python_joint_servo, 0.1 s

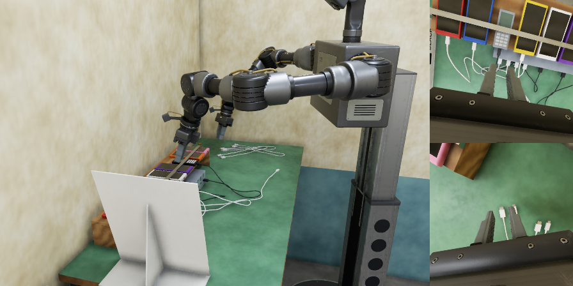R joints 85 65 -121 84 -36 4 83, 516 -525 126, 27 14 -95, 46 -89 0, 26. L joints 86 16 -89 71 -75 -15 126, 670 128 262, 30 -8 -95, -28 -96 -1, 20. Torso joints 922. Base. Camera 543 1330 732, 0 -94 -33, -100 0 0
right.servo_j([1.481, 1.142, -2.117, 1.471, -0.632, 0.063, 1.448])
right.gripper.move(0.026)
left.servo_j([1.499, 0.280, -1.545, 1.233, -1.304, -0.261, 2.198])
left.gripper.move(0.020)
torso.move(0.922)
base.move(0.000, 0.000, 0.000)

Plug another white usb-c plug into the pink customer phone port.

right.servo_j([1.345, 1.106, -2.117, 1.306, -0.510, 0.148, 1.377])
left.servo_j([1.499, 0.280, -1.545, 1.232, -1.304, -0.260, 2.196])
